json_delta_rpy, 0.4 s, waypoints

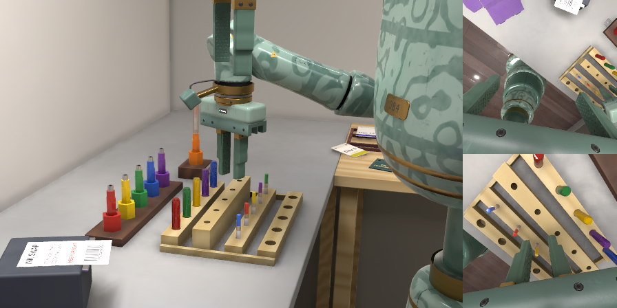R 285 -310 912, 0 -1 -100, 57 -82 1, 24. L 346 -42 1139, 0 0 -100, 0 -100 0, 110. Base. Camera 506 709 1238, -20 -94 -28, -98 21 2

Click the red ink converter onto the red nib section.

{"right": {"position": {"x": -17.5, "y": 39.1, "z": -51.6}, "rotation": {"roll": 0.3, "pitch": 0.1, "yaw": -1.3}}, "left": {"position": {"x": -0.1, "y": -0.1, "z": -0.2}}, "base": {"forward": -0.1, "left": 0.0, "turn_left": 0.0}}
